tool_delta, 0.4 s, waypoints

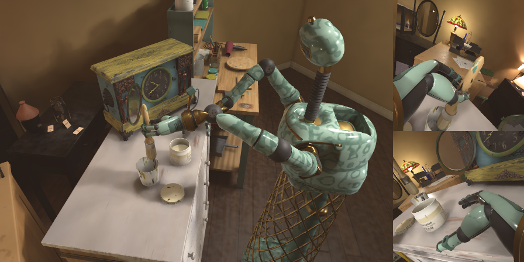R -6 712 857, -23 34 -91, -97 0 24, 81, tips 13 -10 103, 18 89 104, 4 90 105. L -149 522 665, -78 35 52, 56 0 83, 17, tips 13 -25 105, 17 -54 106, 3 -54 105. Camera 760, 0 64 77, 100 0 0

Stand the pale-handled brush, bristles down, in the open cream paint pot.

R500499500500500500500t500500500m500500500 L492619476480500507485t501487496i500507498m500504498
